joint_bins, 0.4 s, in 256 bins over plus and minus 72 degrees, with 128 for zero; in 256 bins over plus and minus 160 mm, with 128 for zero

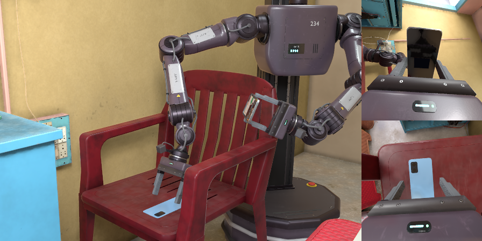R joints 14 77 -56 83 -29 -27 135, 388 -575 463, 26 -34 -91, -80 -61 0, 94. L joints 48 -10 -72 45 -18 58 124, 450 -309 766, -21 -91 37, 2 37 93, 75. Torso joints 499. Camera 1723 -757 1056, -96 16 -24, 17 99 0

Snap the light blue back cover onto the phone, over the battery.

128 128 128 128 128 128 128 218 128 128 128 128 128 128 128 151 128
